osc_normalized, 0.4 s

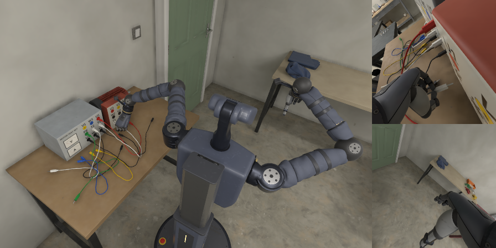R 506 -186 397, 0 0 -100, 100 0 0, 96, tips 15 -12 123, 21 106 124, 4 106 125, -13 107 122, -28 104 102. L 187 682 34, 20 11 -97, 98 0 20, 0, tips 17 -38 106, 19 -53 107, 7 -45 63, -10 -42 56, -22 -42 51. Base. Camera -583 -149 1107, 66 32 -68, 49 -87 7

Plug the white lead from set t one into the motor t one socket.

[0.000, 0.000, 0.000, 0.000, 0.000, 0.000, -1.00, 0.000, 0.000, 0.000, 0.000, 0.000, 0.000, 0.000, 0.000, 0.000, 0.000, 0.000, 0.000, 0.000, 0.000, 0.000, 0.015, 0.114, 0.001, -0.010, 0.001, -0.007, 0.99, 0.000, 0.000, 0.000, 0.000, 0.000, 0.000, 0.000, 0.000, 0.000, 0.000, 0.000, 0.000, 0.000, 0.000, 0.000, 0.000, 0.000, 0.000]
